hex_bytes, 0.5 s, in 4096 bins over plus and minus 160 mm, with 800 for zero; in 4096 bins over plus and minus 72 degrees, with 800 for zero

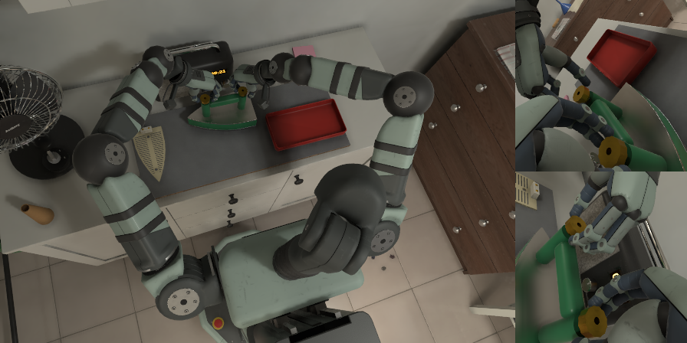R 44 869 541, 2 100 0, -85 1 53, 29, tips 13 18 104, 20 60 105, 6 60 105, -8 34 51. L -63 866 511, 0 100 1, -96 1 -27, 29, tips 13 -18 104, 20 -60 105, 5 -61 105, -9 -35 50. Base. Camera 1016, 9 94 32, 100 -10 0

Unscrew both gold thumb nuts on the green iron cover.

8007FE7F47F47FCC3AA158008008008008008008008008008018008187F280880080580AC949EF80080080080080080080080080080180682F800800800
